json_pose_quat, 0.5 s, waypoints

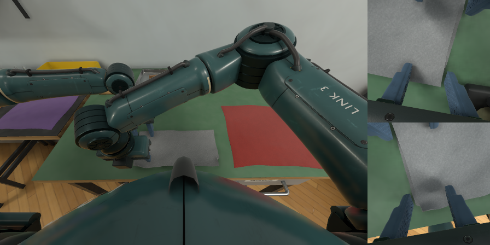R 283 138 847, 19 -4 -98, 2 -100 5, 47. L 378 143 845, -4 -4 -100, -3 100 -4, 47. Base. Head 0 50. Camera 106 0 1228, 64 0 -77, 0 -100 0
{"right": {"position": [0.283, 0.138, 0.847], "rotation": [0.022, 0.995, 0.013, 0.093], "gripper": 0.047}, "left": {"position": [0.378, 0.143, 0.845], "rotation": [0.022, 0.015, -0.999, 0.020], "gripper": 0.047}, "base": [0.000, 0.000, 0.000], "head": [0.001, 0.872]}

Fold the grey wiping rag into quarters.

{"right": {"position": [0.283, 0.142, 0.839], "rotation": [0.027, 0.994, 0.013, 0.107]}, "left": {"position": [0.371, 0.146, 0.836], "rotation": [-0.003, 0.014, -1.000, 0.023]}, "head": [0.003, 0.872]}
